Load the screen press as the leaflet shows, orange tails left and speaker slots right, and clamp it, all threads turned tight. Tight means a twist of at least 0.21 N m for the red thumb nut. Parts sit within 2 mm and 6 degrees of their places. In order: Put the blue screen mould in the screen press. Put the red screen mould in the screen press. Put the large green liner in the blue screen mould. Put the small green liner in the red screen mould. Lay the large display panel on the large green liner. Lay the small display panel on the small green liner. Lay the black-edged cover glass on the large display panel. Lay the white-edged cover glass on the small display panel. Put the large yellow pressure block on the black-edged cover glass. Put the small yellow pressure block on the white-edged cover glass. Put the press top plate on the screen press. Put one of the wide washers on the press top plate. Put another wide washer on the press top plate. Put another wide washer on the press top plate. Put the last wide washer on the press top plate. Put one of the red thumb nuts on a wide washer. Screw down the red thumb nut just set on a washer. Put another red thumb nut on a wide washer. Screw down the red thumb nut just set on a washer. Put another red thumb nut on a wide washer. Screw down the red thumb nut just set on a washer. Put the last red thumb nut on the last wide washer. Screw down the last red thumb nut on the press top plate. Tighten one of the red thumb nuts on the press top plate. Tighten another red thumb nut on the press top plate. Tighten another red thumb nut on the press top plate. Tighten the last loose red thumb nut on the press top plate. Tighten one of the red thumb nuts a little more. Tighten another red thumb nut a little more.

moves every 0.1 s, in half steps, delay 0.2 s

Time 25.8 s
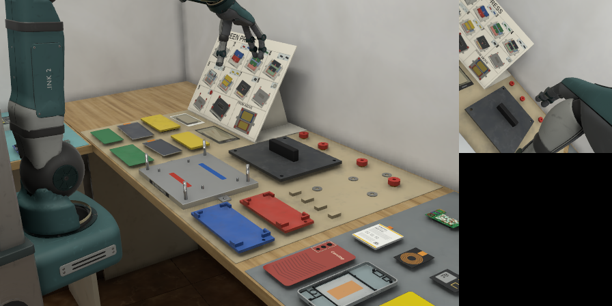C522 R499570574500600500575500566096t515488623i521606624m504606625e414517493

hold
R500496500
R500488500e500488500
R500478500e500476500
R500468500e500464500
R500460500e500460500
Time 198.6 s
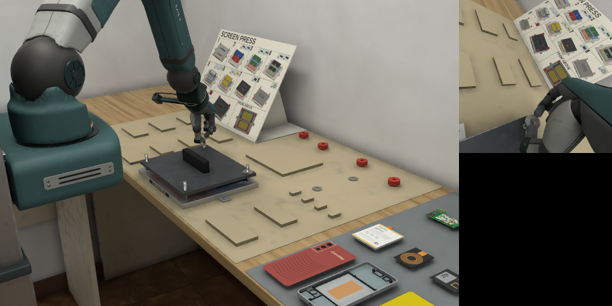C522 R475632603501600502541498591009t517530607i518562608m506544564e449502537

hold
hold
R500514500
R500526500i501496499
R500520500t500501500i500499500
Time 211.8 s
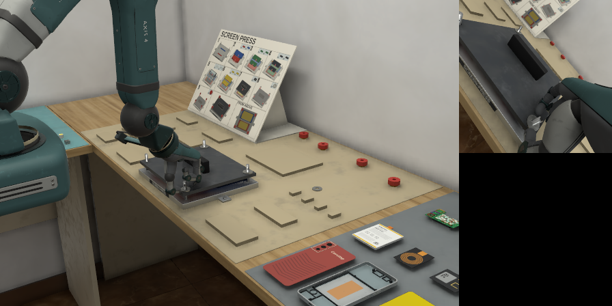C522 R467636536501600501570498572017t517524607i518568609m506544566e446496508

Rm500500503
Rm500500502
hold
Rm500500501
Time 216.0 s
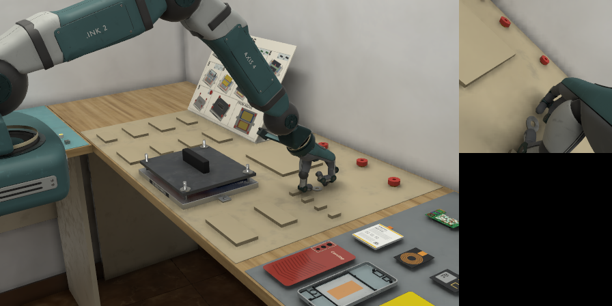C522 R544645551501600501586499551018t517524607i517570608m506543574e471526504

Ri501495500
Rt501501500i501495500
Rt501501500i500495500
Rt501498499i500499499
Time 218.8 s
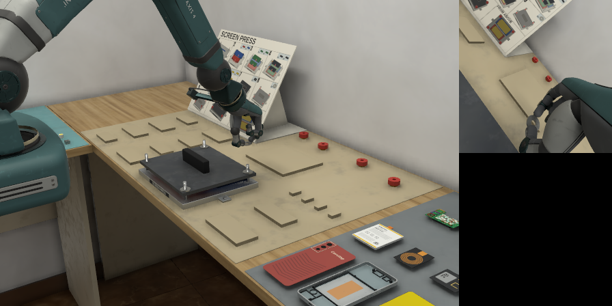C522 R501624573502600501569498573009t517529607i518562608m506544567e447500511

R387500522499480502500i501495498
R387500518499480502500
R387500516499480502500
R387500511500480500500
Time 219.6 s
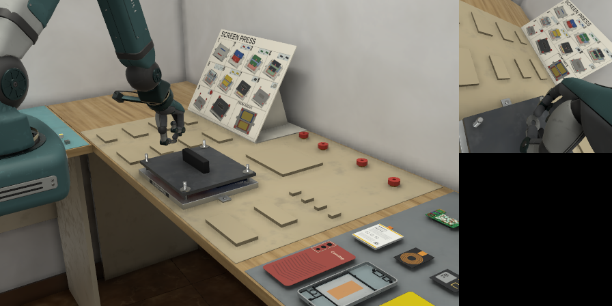C522 R454624581501600502543497590009t517530607i518562608m506544565e427493517

R459500502500492500500
R478500501t500501499
Ri500496498m500500501
R497500501499500502500m500500502
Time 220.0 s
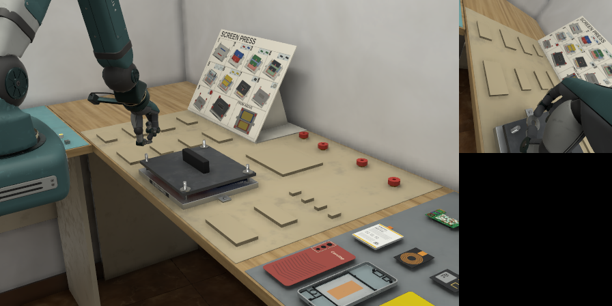C522 R440624581501600502534498594009t517530607i518562608m506544565e421491518

hold
Rm500500502
R500502500
R500514500
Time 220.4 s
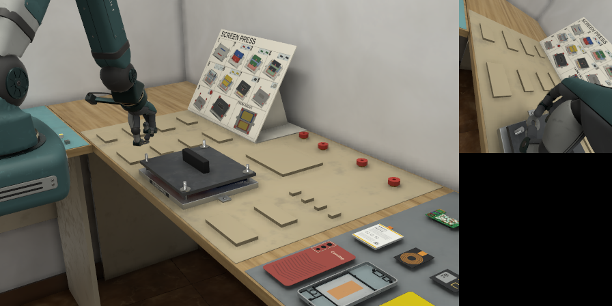C522 R439624581500600502534498594009t517529607i518562608m506544567e421491518

R502528501
R501532503
R500528500501498498500
R500520500
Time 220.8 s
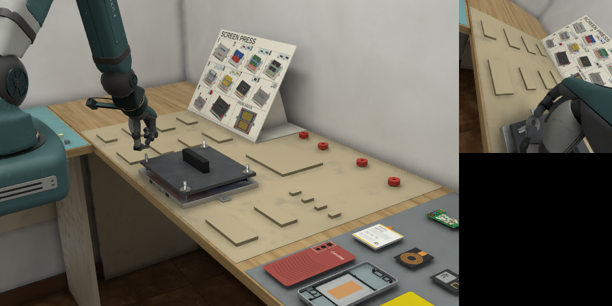C522 R439628581500600502534498594009t517529607i518562608m506544568e422493520

R500514500
R500508500
hold
R500500500
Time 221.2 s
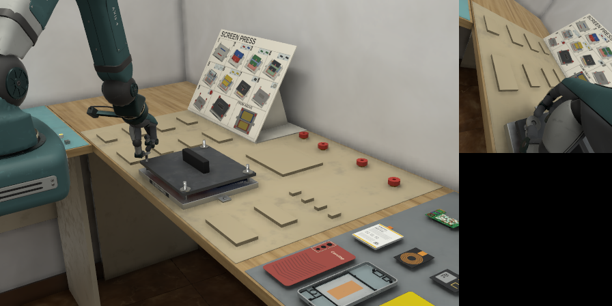C522 R439632581501600502533498594009t517529607i518562608m506544568e423497523

hold
hold
R500494500
R502488501
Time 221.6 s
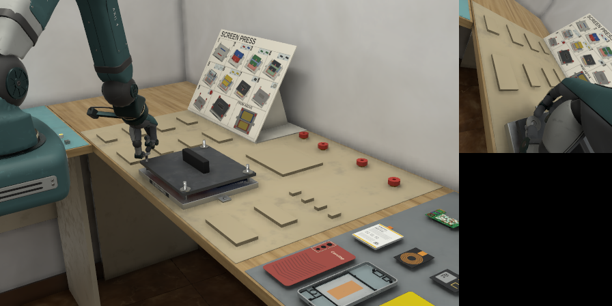C522 R439632581501600502533498594009t517529607i518562608m506544568e423497524

R500496500
R501510498
hold
hold
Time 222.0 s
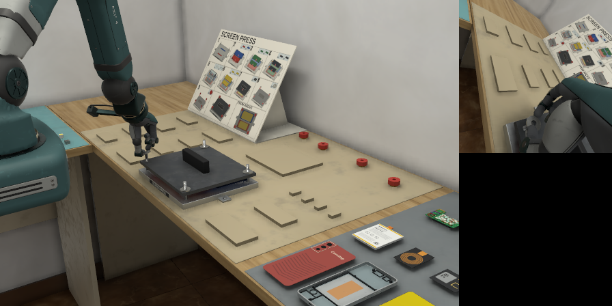C522 R439631581501600502533498594009t517529607i518562608m506544568e422496523

R500500500
R500500500
R500498500
R500490500
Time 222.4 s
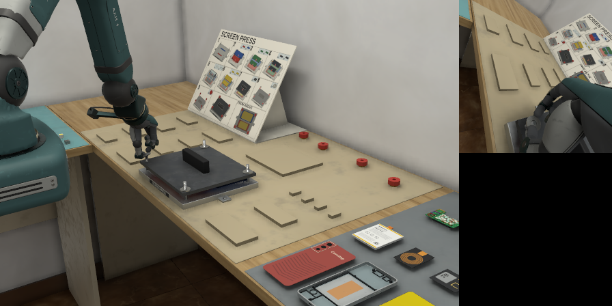C522 R439632581501600502533498594009t517529607i518562608m506544568e423497524

R500484500
R499490497
R497502497
R498508499
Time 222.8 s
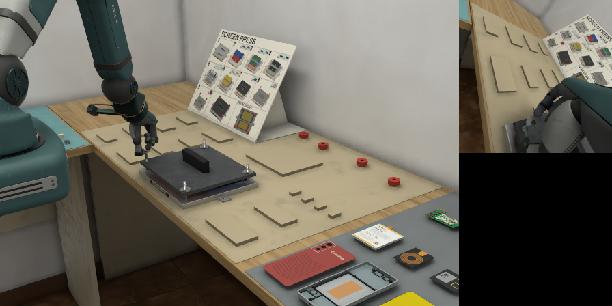C522 R439630581501600502533498594009t517529607i518562608m506544568e422496522

R500510500
R500508500
hold
hold
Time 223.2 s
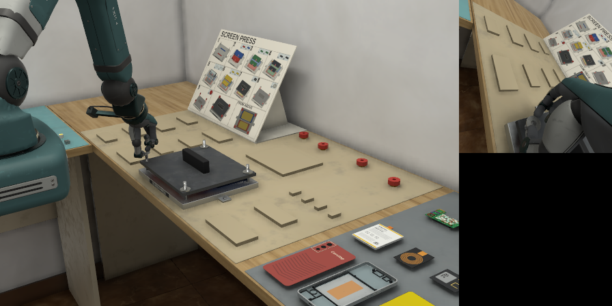C522 R439632581501600502533498594009t517529607i518562608m506544568e423497523

hold
R501492498
R499486497
hold
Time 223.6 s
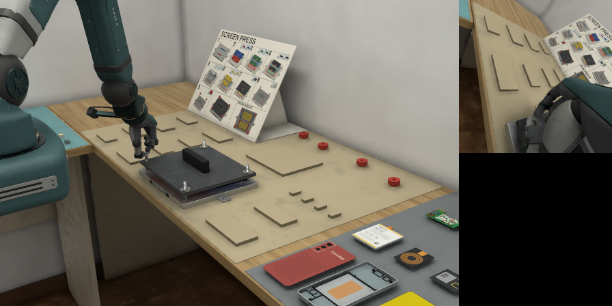C522 R439632581501600502533498594009t517529607i518562608m506544568e423497523

R500502500
R500510500
R500510500
R500506500
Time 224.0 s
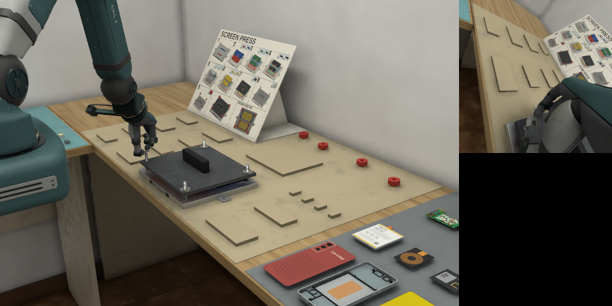C522 R439631581501600502533498594009t517529607i518562608m506544568e422496522

hold
hold
R501494498i501496499
R501488498t499502498
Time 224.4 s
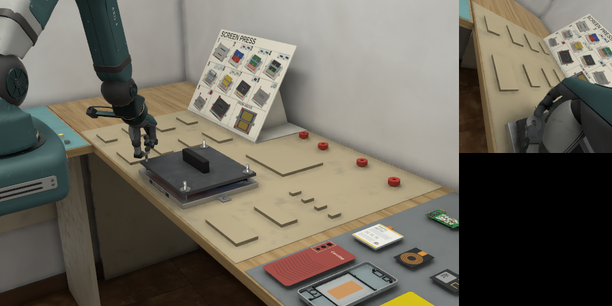C522 R439632581501600502533498594009t517529607i518562608m506544568e423497523

R499492497m500500499
R499502497t499501498
R500508500t500501499m500499500
R500510500m500500501
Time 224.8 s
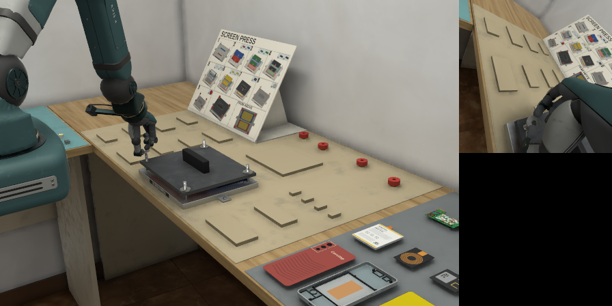C522 R439631580501600502533498594009t517530606i518562609m506544567e422496522

R500506500
hold
hold
R500494500t500502499
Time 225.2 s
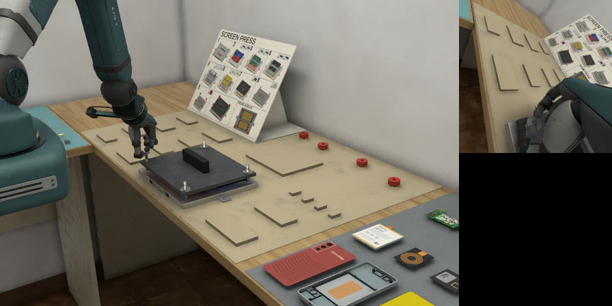C522 R439632580501600502533498594009t517529607i518562608m506544568e423497523

R501488498m500500499
R501494498
R500504500t500501498
R499508502
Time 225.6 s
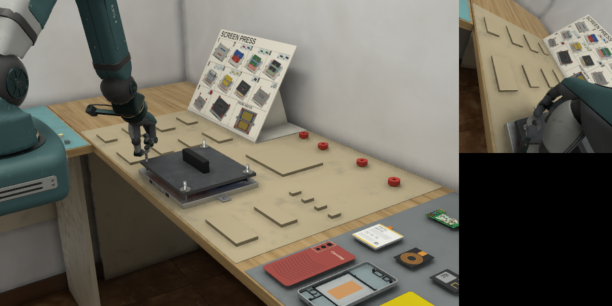C522 R439630580501600502533498594009t517530607i518562608m506544567e422496522

R500510500m500500501
Rt500501499
hold
hold
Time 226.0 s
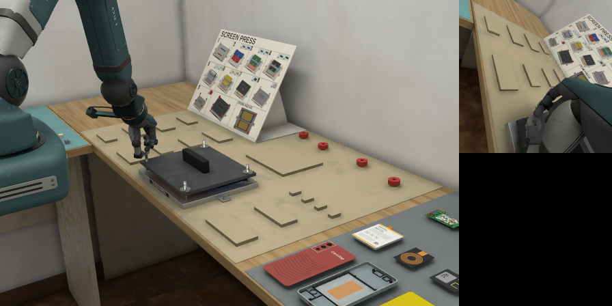C522 R439632580501600502533498594009t517529606i518562608m506544567e423497523

R502500501
R504496501t500502499m500500499
hold
R502496501t500501499
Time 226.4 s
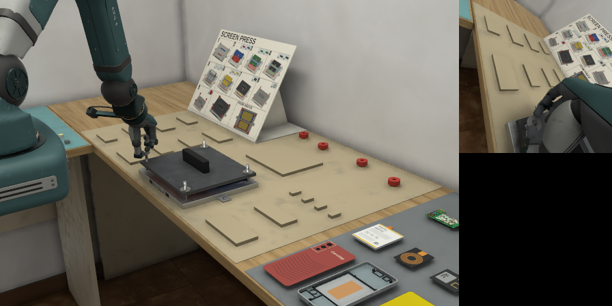C522 R439632581501600502533498594009t517529606i518562608m506544568e423497523

R500498500
Rm500500501
hold
R499502502
R501506503
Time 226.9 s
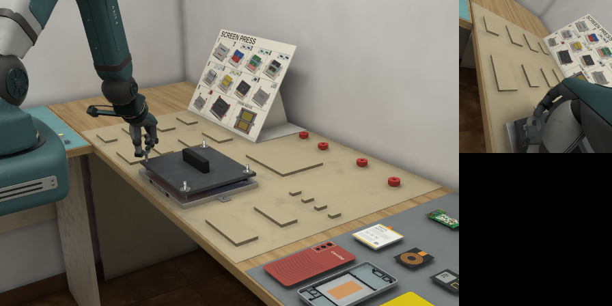C522 R439631581501600502533498594009t517529607i518562608m506544567e423496523

R501508503
R500508500
hold
hold
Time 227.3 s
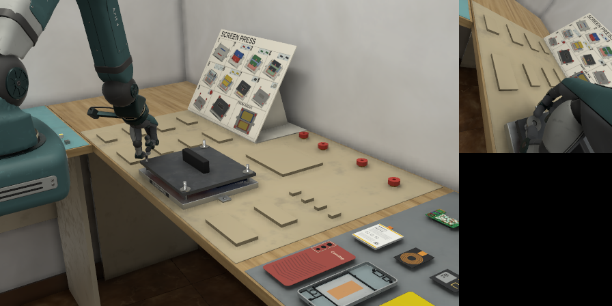C522 R439633581501600502533498594009t517529607i518562608m506544568e423497524

hold
R500514500
R500524500i500498499
R500518500t500501500i500499500
R500506500t500499500i500501500
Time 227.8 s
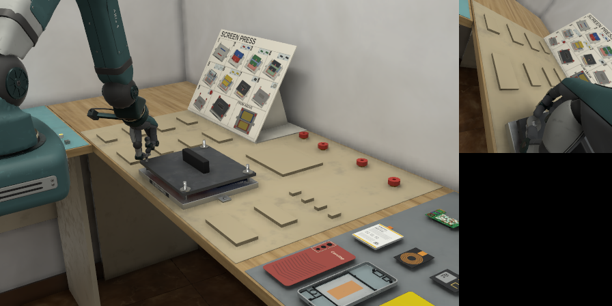C522 R439634581501600502533498594009t517529607i518562608m506544568e423499525

Rt500496500i500503500
Rt499494500i499506500
Rt500497500i499507500m500500503
Rm500500504
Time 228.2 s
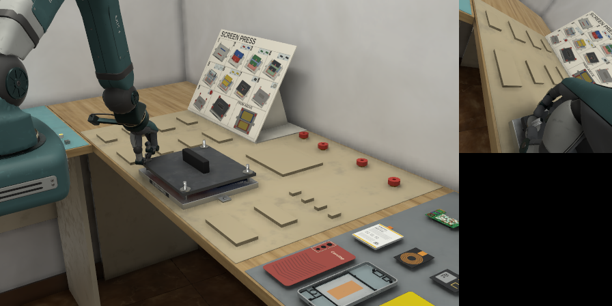C522 R439636581501600502533498594011t517528607i518563608m506544568e424501526

Ri500502499m500500505
hold
hold
R500480500m500500501
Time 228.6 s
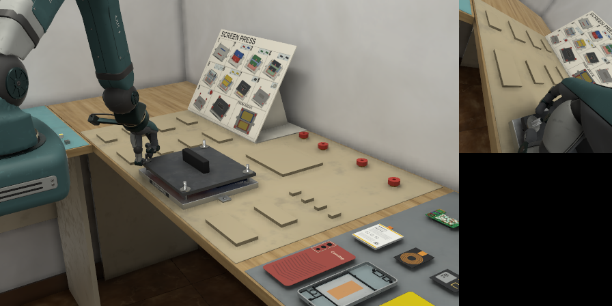C522 R439636581501600502533498594017t517525607i517569608m506544572e424501526

R500458500
R501444498
R501442498
R500452500
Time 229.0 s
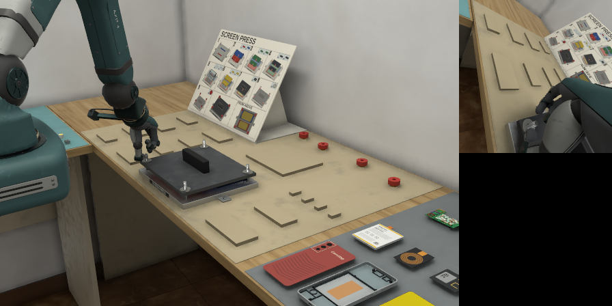C522 R439632581501600502533498594017t517525607i517569608m506544574e423497523

R500468500
R500484500
R500496500
hold
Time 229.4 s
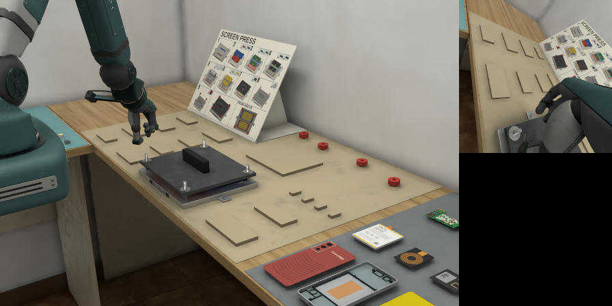C522 R439622581501600502533498594017t517525607i517569608m506544574e420490517

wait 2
Rt501498504i499504506m500500504
Rt501489513i500515515m499502521
Rt500476517i501528516m498523542
Rt499469511i506528509m500555544
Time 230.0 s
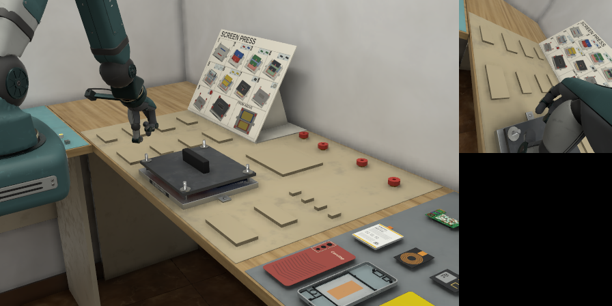C522 R439621581501600502533498594020t517523609i517572612m506543577e420490516

Rt499476504i506519502m501553528
Rt498487499i505508499m502535508
Rt498494499m501517500
hold
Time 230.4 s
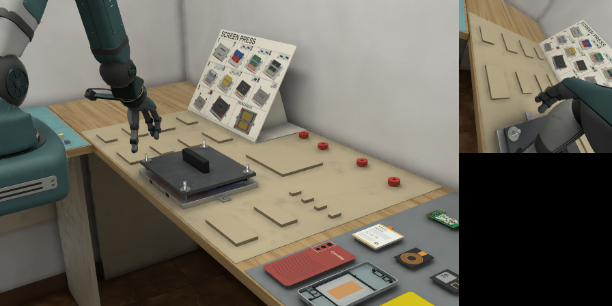C522 R439621581501600502533498594094t517491624i522605625m506595626e420490516

hold
hold
R520500510500504500500t500510502i501496500m500495500
R543500522502508501500t500517502i501490500m500488500
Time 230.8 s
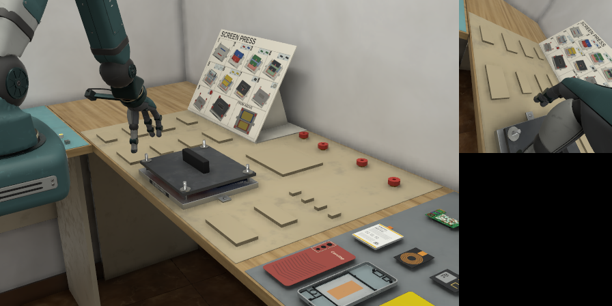C522 R439621581501600502533498594096t515488623i523602625m506606626e420490516

R566502535503512499500t500515501
R585504542503514499500t500510499m500489499
R594502546503514497500t500509500i500493499m500489500
R598502547505512498500t500512500i500490500m500488500
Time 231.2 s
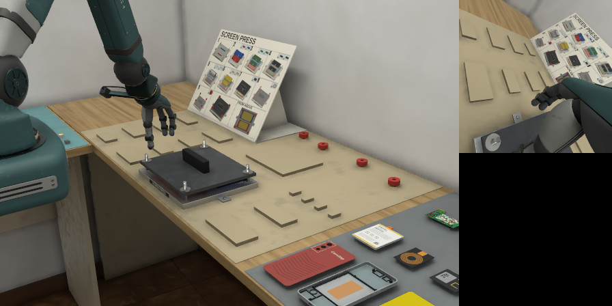C522 R450622587501600503539497592075t515504625i524592626m506595626e424492518

R596502546505512498500t500513500i500489500m500488500
R596502546505512498500t500510500i500489500m500488500
R598502547505510498500t500498500i500499500m500499500
R598502547505510498500t500502499i500497499m500498499
